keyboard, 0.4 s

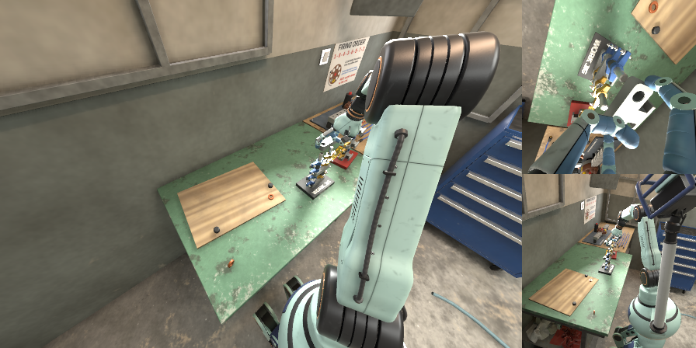R 297 443 580, -14 97 17, -59 -22 78, 90, tips 0 28 100, 58 31 146, -57 32 147. Base. Head -37 47. Camera 709, 0 73 69, 100 0 0

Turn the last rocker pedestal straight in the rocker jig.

> d3 f21 s8 x15
